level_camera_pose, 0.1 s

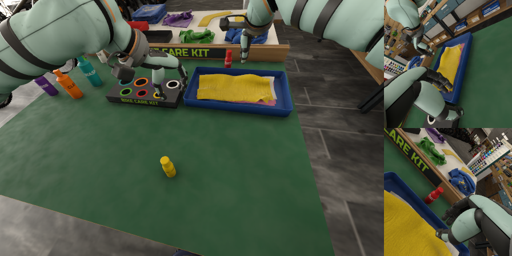R 145 253 469, 0 100 0, 22 0 98, 18, tips 13 24 104, 18 55 105, 3 55 105. L -68 234 299, 0 100 0, -80 0 -60, 40, tips 13 -13 104, 18 -65 106, 3 -66 105. Base. Camera 359, -7 79 61, 100 8 0
R536563367500600500522500598018t500500500i500500500m500500500 L483558325500600500420500440040t500500500i500500500m500500500 B500500500

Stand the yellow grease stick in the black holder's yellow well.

L483558320500600500412500453040i500499500
